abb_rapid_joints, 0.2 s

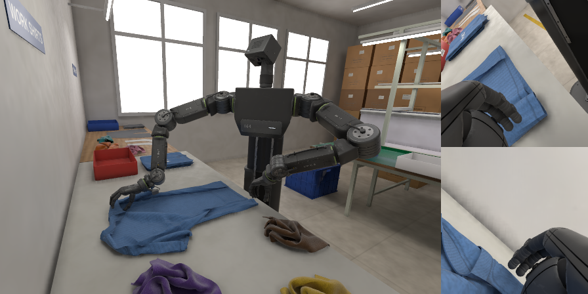R joints 59 63 -117 81 -15 -59 143, 500 -525 27, 38 -32 -87, 66 -57 50, 40, tips 12 12 104, 18 65 105, 4 65 105, -11 66 102, -23 68 92. L joints 69 38 -114 120 86 -41 -52, 258 42 72, 0 0 -100, 58 81 0, 35, tips 13 -15 104, 18 -64 106, 3 -63 105, -11 -64 103, -23 -66 92. Torso joints 812. Base. Camera 1142 157 514, -92 -32 -24, -34 94 3
T_ROB_R: MoveAbsJ [59.0,62.6,-117.0,80.6,-15.0,-58.8,142.5], vmax, fine, tool0;
T_ROB_R: g_MoveTo 40.1;
T_ROB_R: Set_thumb [12.4,12.5,104.4];
T_ROB_R: Set_index [17.6,65.1,105.2];
T_ROB_R: Set_middle [3.7,65.3,105.2];
T_ROB_R: Set_ring [-10.6,65.5,102.5];
T_ROB_R: Set_little [-22.8,67.7,92.2];
T_ROB_L: MoveAbsJ [69.5,38.4,-114.0,119.9,86.1,-40.7,-52.5], vmax, fine, tool0;
T_ROB_L: g_MoveTo 35.3;
T_ROB_L: Set_thumb [12.9,-15.4,104.4];
T_ROB_L: Set_index [17.6,-63.7,105.7];
T_ROB_L: Set_middle [3.1,-63.0,105.3];
T_ROB_L: Set_ring [-10.5,-64.3,102.6];
T_ROB_L: Set_little [-22.9,-65.7,91.5];
Set_torso [812.3];
Set_base [0.0,0.0,0.0];

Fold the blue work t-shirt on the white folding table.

T_ROB_R: MoveAbsJ [59.0,62.6,-117.0,80.4,-15.0,-58.7,142.5], vmax, fine, tool0;
T_ROB_R: g_MoveTo 39.2;
T_ROB_R: Set_thumb [13.4,13.5,104.4];
T_ROB_R: Set_index [17.5,64.4,105.2];
T_ROB_R: Set_ring [-10.6,64.8,102.5];
T_ROB_R: Set_little [-22.8,67.9,92.2];
T_ROB_L: g_MoveTo 35.6;
T_ROB_L: Set_thumb [12.8,-15.6,104.4];
T_ROB_L: Set_ring [-10.6,-64.9,102.5];
T_ROB_L: Set_little [-22.8,-66.3,91.6];
Set_base [0.1,-0.1,0.0];
